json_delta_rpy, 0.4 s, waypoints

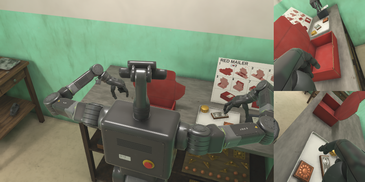R 499 -394 965, 0 0 -100, 6 100 0, 96, tips 15 -12 123, 24 105 125, 6 106 125, -10 40 66, -22 39 59. L 418 275 995, -2 -19 -98, -34 92 -18, 36, tips 15 -11 125, 15 -82 125, 6 -43 74, -10 -40 66, -21 -39 59. Base. Camera -693 -244 1944, 75 28 -60, 33 -94 -3

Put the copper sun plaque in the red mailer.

{"right": {"position": {"x": 4.6, "y": 17.4, "z": -30.9}, "rotation": {"roll": 0.0, "pitch": 0.0, "yaw": 1.5}, "grip": 0.82, "thumb": {"thumb_x": 0.0, "thumb_y": 16.2, "thumb_z": 1.7}, "index": {"index_x": 0.0, "index_y": -10.7, "index_z": 0.7}, "middle": {"middle_x": 0.0, "middle_y": -10.7, "middle_z": 0.0}, "ring": {"ring_x": 0.0, "ring_y": 0.0, "ring_z": 0.1}, "little": {"little_x": 0.1, "little_y": 0.0, "little_z": 0.0}}, "left": {"position": {"x": -0.1, "y": 0.3, "z": -0.1}, "rotation": {"roll": -0.1, "pitch": 0.0, "yaw": 0.0}, "grip": 0.37, "thumb": {"thumb_x": 0.1, "thumb_y": -0.1, "thumb_z": 0.0}, "index": {"index_x": 0.0, "index_y": -0.1, "index_z": 0.0}, "middle": {"middle_x": 0.0, "middle_y": -0.3, "middle_z": -0.4}, "ring": {"ring_x": -0.1, "ring_y": -0.1, "ring_z": 0.2}, "little": {"little_x": 0.3, "little_y": -0.6, "little_z": -0.8}}, "base": {"forward": -0.1, "left": 0.2, "turn_left": 0.0}}
